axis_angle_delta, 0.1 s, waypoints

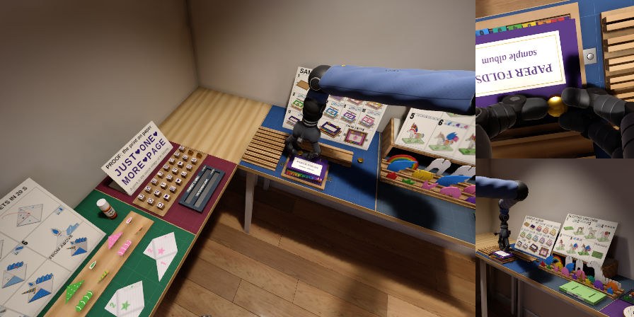R 842 -214 835, 0 -1 -100, 54 84 -1, 12, tips 0 -19 157, 15 17 160, -15 16 160. Base. Camera 136 1 1589, 65 6 -75, 9 -100 0

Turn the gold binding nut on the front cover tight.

position: 0.0 0.0 0.1; rotation: 0.00 0.00 -1.00 35.1; gripper: 0.1; thumb: 0.0 1.4 -0.7; index: 0.0 -1.3 -0.7; middle: 0.0 -1.3 -0.7
base: 0.0 0.0 0.1
